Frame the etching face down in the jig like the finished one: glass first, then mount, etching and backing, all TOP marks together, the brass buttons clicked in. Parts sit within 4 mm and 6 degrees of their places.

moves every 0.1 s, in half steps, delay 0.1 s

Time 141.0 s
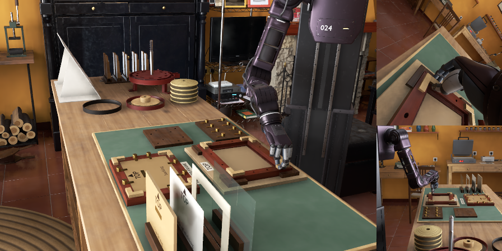C521 R569629513498600495533496406009t512527605i520549606m506549606r492536547l482535543e564589602

Rt501513496i499495498m499492496
Rt500505499i500498500m499497499
R502500501t500499500i500501500m500501500
Rt500497500i500503500m500503500
Rt500496500i500505500m501505500
Rt501493499i499509499m500509499r500499503l500498502
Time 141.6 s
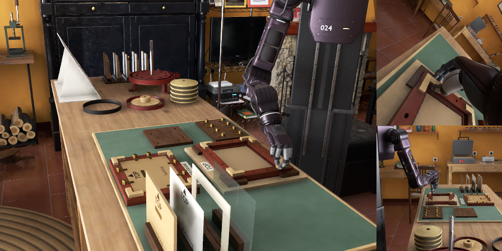C521 R569629513498600495533496406015t512524605i520552606m506552606r492536547l482535543e564589602

Rt501496499i499506499m499506499l500499502
Rt500499499r500499506l500498505
Rt500501500m499500500r500499504l500500503
Rr500500503l500500502
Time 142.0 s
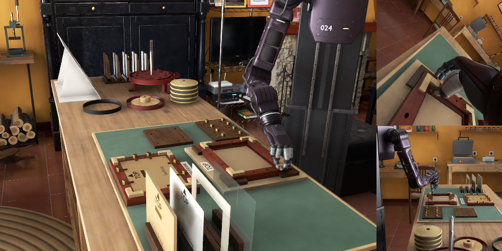C521 R569629513498600495533496406025t512521604i519558605m505558605r492534552l482533547e564589602

Rr500500502l500500501
R503494499i500499500l500500501
R502488501l500500501
R502482501r500500501l501500501
R500476500t500503500i500497500m500497500r500499501l501499502
